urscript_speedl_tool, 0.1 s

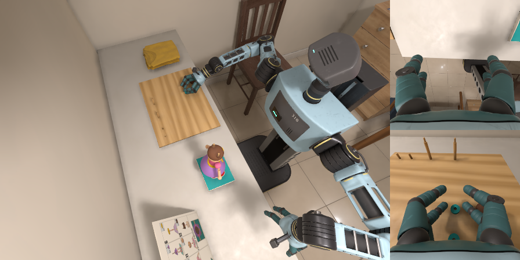R -74 893 743, -80 47 -36, -41 0 91, 29, tips 19 -23 131, 19 23 131, -19 22 131, -19 -22 131. L 283 734 -7, 0 100 0, -39 0 92, 112, tips 19 66 131, 19 -66 131, -19 -66 131, -19 66 131. Base. Camera 945, -2 89 46, 100 2 0

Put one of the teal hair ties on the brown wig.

speedl(in_tool([-0.037, 0.001, 0.019, 0.00, 0.00, 0.00]), a=5) # right
rq_move(189) # right
set_thumb([0.000, 0.000, 0.000]) # right
set_index([0.000, 0.000, 0.000]) # right
set_middle([0.000, 0.000, 0.000]) # right
set_ring([0.000, 0.000, 0.000]) # right
speedl(in_tool([0.000, 0.000, 0.000, 0.00, 0.00, 0.00]), a=5) # left
rq_move(0) # left
set_thumb([0.000, 0.000, 0.000]) # left
set_index([0.000, 0.000, 0.000]) # left
set_middle([0.000, 0.000, 0.000]) # left
set_ring([0.000, 0.000, 0.000]) # left
set_base([0.000, 0.000, 0.00])
